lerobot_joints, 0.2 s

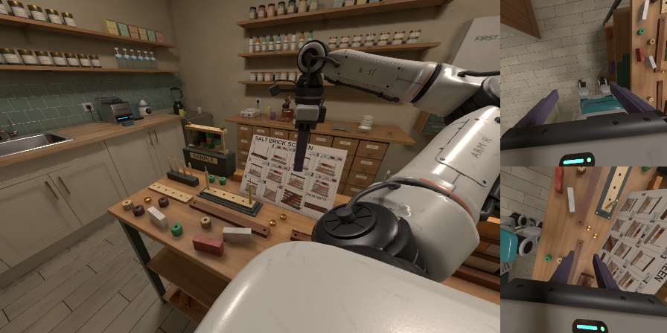R joints 55 132 -38 110 -60 103 -19, 184 -535 299, 0 0 -100, 20 -98 0, 47. L joints 162 10 -126 67 -21 108 -135, 364 85 492, 0 0 -100, 0 -100 0, 128. Torso joints 388. Base. Head -63 29. Camera 112 -81 525, 40 -78 -48, -89 -45 0
{"right_j1.pos": 54.8, "right_j2.pos": 131.5, "right_j3.pos": -37.6, "right_j4.pos": 110.2, "right_j5.pos": -59.9, "right_j6.pos": 103.3, "right_j7.pos": -19.0, "right_grip.pos": 36, "left_j1.pos": 161.5, "left_j2.pos": 9.6, "left_j3.pos": -126.2, "left_j4.pos": 67.3, "left_j5.pos": -21.5, "left_j6.pos": 107.7, "left_j7.pos": -135.2, "left_grip.pos": 100, "t1.pos": 388.3, "forward.pos": 0.0, "left.pos": 0.0, "turn_left.pos": 0.0, "pan.pos": -62.9, "tilt.pos": 28.6}

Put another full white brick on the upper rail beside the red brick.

{"right_j1.pos": 55.0, "right_j2.pos": 131.7, "right_j3.pos": -37.7, "right_j4.pos": 110.3, "right_j5.pos": -59.9, "right_j6.pos": 103.3, "right_j7.pos": -19.1, "right_grip.pos": 36, "left_j1.pos": 161.7, "left_j2.pos": 9.7, "left_j3.pos": -126.1, "left_j4.pos": 67.6, "left_j5.pos": -21.4, "left_j6.pos": 107.7, "left_j7.pos": -135.1, "left_grip.pos": 100, "t1.pos": 388.3, "forward.pos": 39.2, "left.pos": 0.0, "turn_left.pos": -0.1, "pan.pos": -62.9, "tilt.pos": 28.6}
